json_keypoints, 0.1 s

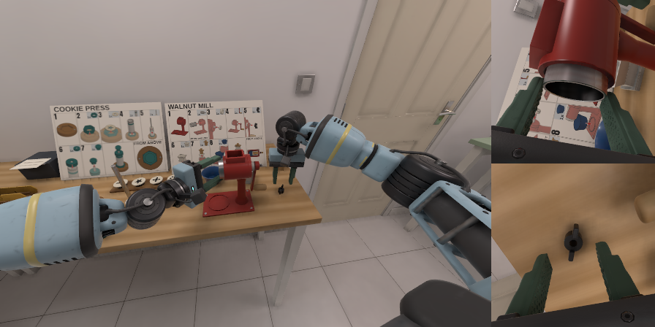R 592 -311 56, -1 -1 -100, 38 93 -1, 46. L 608 -83 149, 56 -82 -8, -12 1 -99, 58. Base. Camera 204 -29 434, 78 -28 -55, -34 -94 0
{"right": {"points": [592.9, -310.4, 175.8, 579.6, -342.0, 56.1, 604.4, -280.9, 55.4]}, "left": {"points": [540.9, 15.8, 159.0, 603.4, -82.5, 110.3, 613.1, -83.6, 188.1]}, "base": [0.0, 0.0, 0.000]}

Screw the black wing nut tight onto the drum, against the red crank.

{"right": {"points": [592.8, -310.6, 153.2, 579.6, -342.0, 33.5, 604.4, -280.9, 32.9]}, "left": {"points": [540.4, 12.7, 159.0, 602.6, -86.2, 115.4, 611.1, -87.1, 183.2]}, "base": [0.0, -0.1, 0.000]}
